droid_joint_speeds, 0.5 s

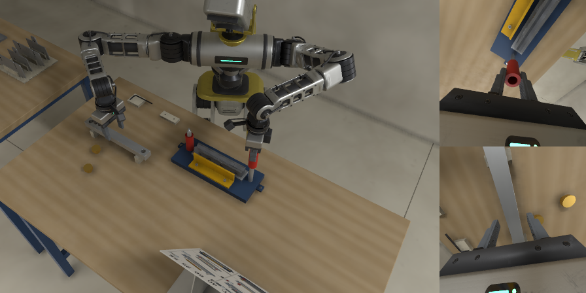R joints 95 93 -89 120 -87 96 -33, 319 -410 86, 0 0 -100, 86 -50 0, 58. L joints 120 24 -110 90 117 -84 139, 457 90 170, 0 0 -100, -99 17 0, 28. Torso joints 361. Base. Camera 1222 12 1119, -64 -3 -77, -6 100 1

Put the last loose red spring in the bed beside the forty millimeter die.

[0.00, 0.00, 0.00, 0.00, 0.00, 0.00, 0.00, 0.48, -0.05, 0.01, -0.02, 0.04, -0.05, 0.06, 0.02, 0.84, 0.000, 0.000, 0.000, 0.000]
